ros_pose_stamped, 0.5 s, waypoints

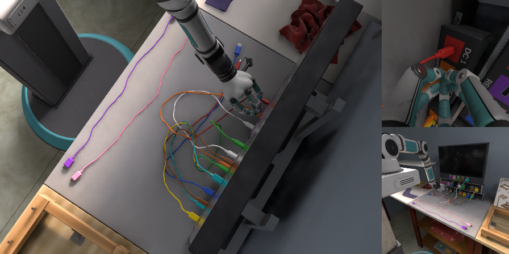R 753 151 49, 81 -15 -56, 34 -66 67, 4, tips 0 -17 145, 3 -5 142, 6 5 144, -5 3 144, -16 0 145. Base. Camera 748 -244 1274, -11 19 -98, 85 53 1
pose: {position: {x: 0.7534, y: 0.1510, z: 0.0489}, orientation: {x: 0.821, y: 0.327, z: 0.395, w: 0.250}}
gripper: {position: 0.0041}
thumb: {thumb_x: 0.0000, thumb_y: -0.0168, thumb_z: 0.1453}
index: {index_x: 0.0027, index_y: -0.0048, index_z: 0.1415}
middle: {middle_x: 0.0055, middle_y: 0.0053, middle_z: 0.1438}
ring: {ring_x: -0.0049, ring_y: 0.0030, ring_z: 0.1437}
little: {little_x: -0.0156, little_y: -0.0005, little_z: 0.1446}
base: {forward: 0.0000, left: 0.0000, turn_left: 0.000}

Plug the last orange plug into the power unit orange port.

pose: {position: {x: 0.7578, y: 0.1510, z: 0.0461}, orientation: {x: 0.820, y: 0.326, z: 0.397, w: 0.251}}
gripper: {position: 0.0077}
thumb: {thumb_x: 0.0000, thumb_y: 0.0010, thumb_z: 0.1345}
index: {index_x: -0.0148, index_y: 0.0050, index_z: 0.1268}
middle: {middle_x: -0.0093, middle_y: -0.0132, middle_z: 0.1260}
ring: {ring_x: 0.0112, ring_y: -0.0150, ring_z: 0.1247}
little: {little_x: 0.0101, little_y: 0.0024, little_z: 0.1276}
base: {forward: -0.0001, left: 0.0000, turn_left: 0.000}
